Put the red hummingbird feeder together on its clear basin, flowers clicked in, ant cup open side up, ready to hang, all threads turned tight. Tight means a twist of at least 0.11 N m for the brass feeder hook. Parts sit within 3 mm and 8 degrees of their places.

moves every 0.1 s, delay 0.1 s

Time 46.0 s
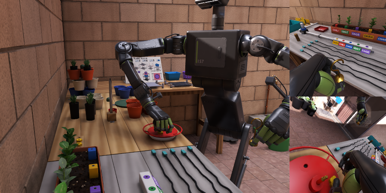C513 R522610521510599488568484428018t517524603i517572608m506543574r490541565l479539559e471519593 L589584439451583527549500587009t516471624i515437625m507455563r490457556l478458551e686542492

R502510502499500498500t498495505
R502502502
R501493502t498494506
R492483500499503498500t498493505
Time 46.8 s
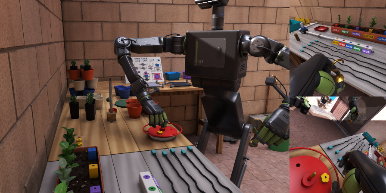C513 R512603520509599487557485419023t516519608i517572608m506543574r490540566l479539559e469511598 L589584438452583528549500587009t516471624i515437625m507455563r490457556l478458551e686542492

R453501496502517501500
R452501497502518501500
R453500497502518501500
R453500496502518501500
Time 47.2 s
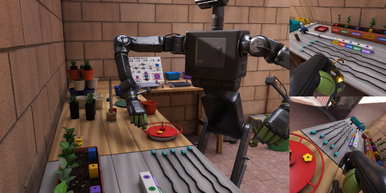C513 R494604518505599488537487408022t516521607i517572608m506543574r490540566l479539559e469509601 L589584438452583528549500587009t516471624i515437625m507455563r490457556l478458551e686542492

R453501496502518501500
R453501496501518501500
R453501496501518500500
R453501497502518500500
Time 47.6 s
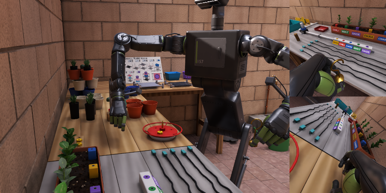C513 R471605515501600490507490401022t516521607i517572608m506543574r490540566l479539559e469507599 L589584438452583528549500587009t516471624i515437625m507455563r490457556l478458551e686542492

R453501497502517500500
R453500496502517500500
R454501496502518500500
R453501496502518500500e504507482
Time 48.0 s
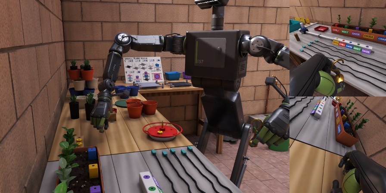C513 R450605513499600494481494402022t516521607i517572608m506543574r490540566l479539559e470508592 L589584438452583528549500587009t516471624i515437625m507455563r490457556l478458551e686542492

R454502497502518500500e504512482
R458507497502516500500e506519480
R466513498501513500500e507524481
R480517500500508500500
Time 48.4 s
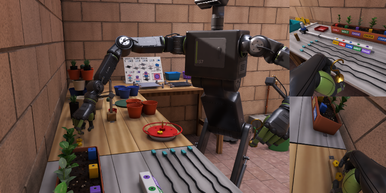C513 R432607512499600497459497409022t516521607i517572608m506543574r490540566l479539559e472513587 L589584438452583528549500587009t516471624i515437625m507455563r490457556l478458551e686542492

R492519501
R499516501
R500511502500500501500
R500505501
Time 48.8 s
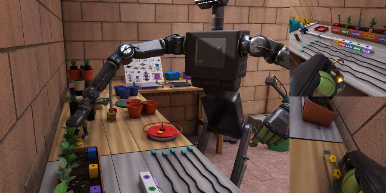C513 R427615511499600497453497412022t516521607i517572608m506543574r490540566l479539559e474523583 L589584438452583528549500587009t516471624i515437625m507455563r490457556l478458551e686542492

R501501501
hold
hold
R501499501t501504500i500495500
hold
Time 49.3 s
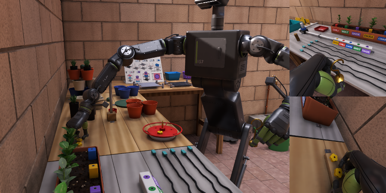C513 R427616511498600498453497412021t516521606i517572608m506543574r490540566l479539559e474524583 L589584438452583528549500587009t516471624i515437625m507455563r490457556l478458551e686542492

Rt501504500i500495500
Rt501503500i501495500
R500498501i501495500
Rt500502500i500499499
